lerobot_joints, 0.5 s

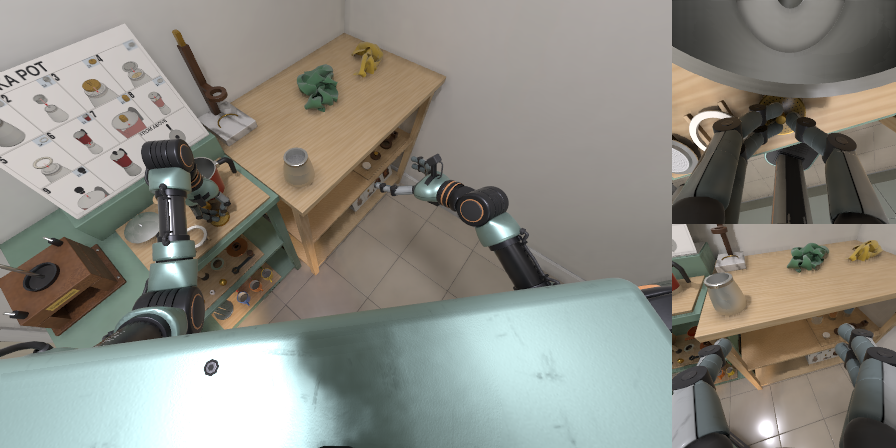R joints -14 33 123 47 -42 74, 519 -231 912, 78 43 -45, 48 -88 0, 118, tips 0 -68 145, 12 67 147, -12 67 147. L joints 21 9 92 9 -113 109, 516 292 816, 0 0 -100, 32 -95 0, 2, tips 0 10 146, 12 -9 147, -12 -8 147. Torso joints 687. Base. Camera 116 -9 1430, 46 -6 -88, -13 -99 0
{"right_j1.pos": -14.4, "right_j2.pos": 32.9, "right_j3.pos": 123.2, "right_j4.pos": 47.3, "right_j5.pos": -42.0, "right_j6.pos": 74.1, "right_grip.pos": 94, "right_thumb_x.pos": 0.0, "right_thumb_y.pos": -68.3, "right_thumb_z.pos": 145.3, "right_index_x.pos": 11.5, "right_index_y.pos": 66.8, "right_index_z.pos": 146.6, "right_middle_x.pos": -11.5, "right_middle_y.pos": 66.8, "right_middle_z.pos": 146.6, "left_j1.pos": 21.3, "left_j2.pos": 9.2, "left_j3.pos": 92.2, "left_j4.pos": 9.2, "left_j5.pos": -113.2, "left_j6.pos": 108.9, "left_grip.pos": 2, "left_thumb_x.pos": 0.0, "left_thumb_y.pos": 10.3, "left_thumb_z.pos": 146.0, "left_index_x.pos": 11.5, "left_index_y.pos": -9.1, "left_index_z.pos": 146.9, "left_middle_x.pos": -11.5, "left_middle_y.pos": -8.3, "left_middle_z.pos": 147.3, "t1.pos": 687.2, "forward.pos": 0.0, "left.pos": 0.0, "turn_left.pos": 0.0}

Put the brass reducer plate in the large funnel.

{"right_j1.pos": -14.4, "right_j2.pos": 32.9, "right_j3.pos": 123.3, "right_j4.pos": 47.3, "right_j5.pos": -41.9, "right_j6.pos": 74.1, "right_grip.pos": 93, "right_thumb_x.pos": 0.0, "right_thumb_y.pos": -67.6, "right_thumb_z.pos": 145.8, "right_index_x.pos": 11.5, "right_index_y.pos": 67.3, "right_index_z.pos": 146.9, "right_middle_x.pos": -11.5, "right_middle_y.pos": 67.3, "right_middle_z.pos": 146.9, "left_j1.pos": 20.4, "left_j2.pos": 9.6, "left_j3.pos": 96.1, "left_j4.pos": 9.7, "left_j5.pos": -113.6, "left_j6.pos": 109.5, "left_grip.pos": 0, "left_thumb_x.pos": 0.0, "left_thumb_y.pos": 3.3, "left_thumb_z.pos": 142.3, "left_index_x.pos": 11.5, "left_index_y.pos": -4.0, "left_index_z.pos": 144.2, "left_middle_x.pos": -11.5, "left_middle_y.pos": -3.1, "left_middle_z.pos": 144.6, "t1.pos": 687.2, "forward.pos": 0.1, "left.pos": 0.1, "turn_left.pos": 0.0}
